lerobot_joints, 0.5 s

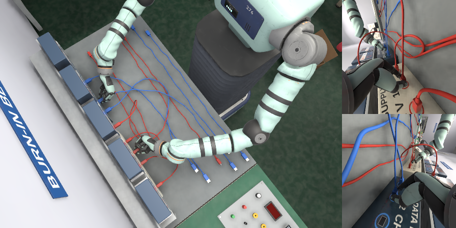R joints 45 31 -37 64 96 -39 -99, 643 -135 47, 77 7 -63, -9 100 0, 2, tips 15 30 103, 13 51 105, 6 38 53. L joints 45 32 -39 66 96 -37 -100, 639 136 47, 78 -7 -62, 9 100 0, 0, tips 14 -30 104, 14 -48 105, 6 -37 53. Torso joints 279. Base. Camera 608 311 1094, -16 -20 -97, -81 58 1
{"right_j1.pos": 45.1, "right_j2.pos": 31.1, "right_j3.pos": -37.0, "right_j4.pos": 64.1, "right_j5.pos": 96.3, "right_j6.pos": -38.7, "right_j7.pos": -99.5, "right_grip.pos": 2, "right_thumb_x.pos": 15.4, "right_thumb_y.pos": 30.0, "right_thumb_z.pos": 103.3, "right_index_x.pos": 13.3, "right_index_y.pos": 50.6, "right_index_z.pos": 104.9, "right_middle_x.pos": 5.6, "right_middle_y.pos": 38.1, "right_middle_z.pos": 52.5, "left_j1.pos": 44.7, "left_j2.pos": 32.3, "left_j3.pos": -38.7, "left_j4.pos": 65.7, "left_j5.pos": 96.3, "left_j6.pos": -36.7, "left_j7.pos": -99.6, "left_grip.pos": 0, "left_thumb_x.pos": 14.2, "left_thumb_y.pos": -30.1, "left_thumb_z.pos": 103.7, "left_index_x.pos": 13.8, "left_index_y.pos": -47.7, "left_index_z.pos": 105.5, "left_middle_x.pos": 5.7, "left_middle_y.pos": -37.3, "left_middle_z.pos": 52.7, "t1.pos": 279.5, "forward.pos": 0.0, "left.pos": 0.0, "turn_left.pos": 0.0}

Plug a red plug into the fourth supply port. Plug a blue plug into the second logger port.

{"right_j1.pos": 44.7, "right_j2.pos": 31.4, "right_j3.pos": -37.1, "right_j4.pos": 64.7, "right_j5.pos": 95.5, "right_j6.pos": -38.2, "right_j7.pos": -98.9, "right_grip.pos": 0, "right_thumb_x.pos": 14.9, "right_thumb_y.pos": 37.5, "right_thumb_z.pos": 101.1, "right_index_x.pos": 14.3, "right_index_y.pos": 43.0, "right_index_z.pos": 103.1, "right_middle_x.pos": 5.6, "right_middle_y.pos": 38.1, "right_middle_z.pos": 52.4, "left_j1.pos": 44.3, "left_j2.pos": 32.6, "left_j3.pos": -38.8, "left_j4.pos": 66.5, "left_j5.pos": 95.5, "left_j6.pos": -36.3, "left_j7.pos": -98.9, "left_grip.pos": 0, "left_thumb_x.pos": 14.4, "left_thumb_y.pos": -38.2, "left_thumb_z.pos": 101.6, "left_index_x.pos": 14.8, "left_index_y.pos": -38.8, "left_index_z.pos": 102.5, "left_middle_x.pos": 5.7, "left_middle_y.pos": -37.3, "left_middle_z.pos": 52.5, "t1.pos": 279.4, "forward.pos": 0.3, "left.pos": 0.0, "turn_left.pos": 0.0}
